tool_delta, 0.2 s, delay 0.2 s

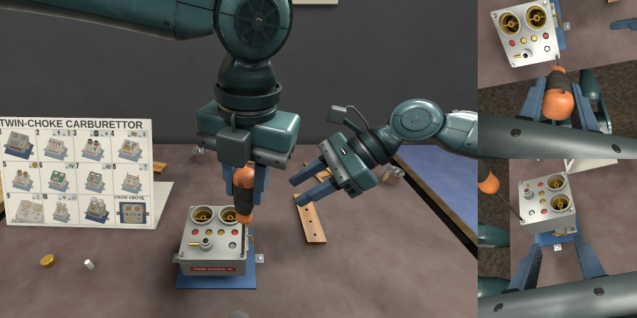R 117 301 299, -72 70 0, 0 -1 100, 43. L 9 223 221, 0 100 0, 91 0 -42, 31. Base. Head 0 37. Camera 519, 0 60 80, 100 0 0

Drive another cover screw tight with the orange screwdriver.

R500500500 L500499500500500402469 B500500500
